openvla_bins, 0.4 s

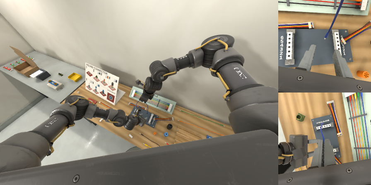R 24 52 669, -25 47 84, 44 -72 53, 2. L 38 203 771, 44 7 89, 76 51 -42, 39. Base. Camera 830, 0 -59 -80

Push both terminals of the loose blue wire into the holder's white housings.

137 136 129 128 128 128 0 144 132 131 128 128 128 92 128 128 128
